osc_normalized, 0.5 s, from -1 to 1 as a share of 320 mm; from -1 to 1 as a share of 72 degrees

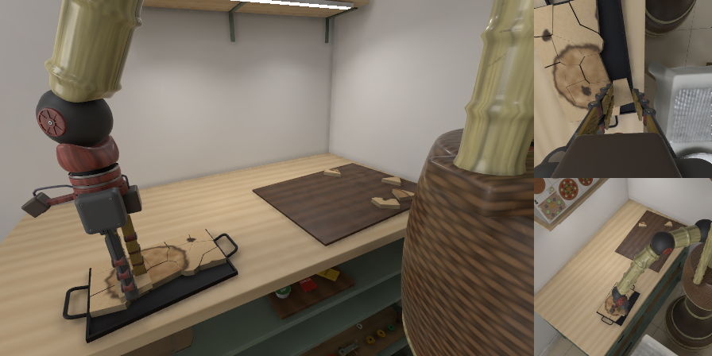R 125 635 73, 1 -1 -100, -92 -39 0, 37. Base. Camera -232 392 385, 93 -1 -36, -3 -100 -5

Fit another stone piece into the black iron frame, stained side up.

[-0.007, 0.007, 0.000, -0.002, 0.001, -0.004, 0.53, 0.000, 0.000, 0.000]
